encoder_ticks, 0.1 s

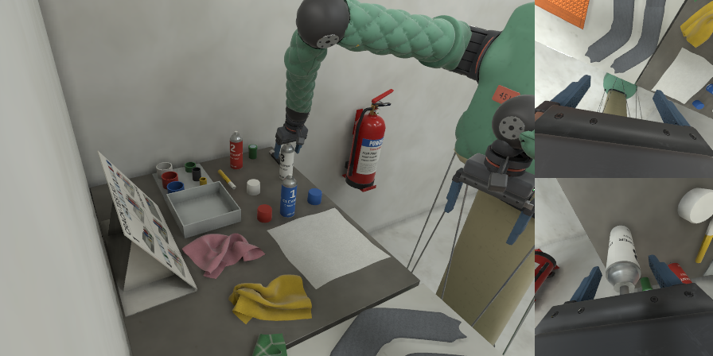R joints 105 -1 135 126 -59 -34 -45, 432 -618 121, -2 -26 -97, 100 -5 0, 83. L joints 80 53 -75 138 -89 99 -86, 519 170 384, 0 0 -100, 18 -98 0, 110. Torso joints 856. Base. Camera 1175 442 838, -44 -71 -55, -86 51 3
3248,2040,3585,3487,1372,1666,1540,83,2961,2655,1198,3619,1035,3178,1072,110,856,0,0,2048

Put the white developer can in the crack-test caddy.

3229,2040,3589,3477,1391,1660,1536,83,2961,2655,1198,3620,1035,3178,1072,110,856,0,0,2048
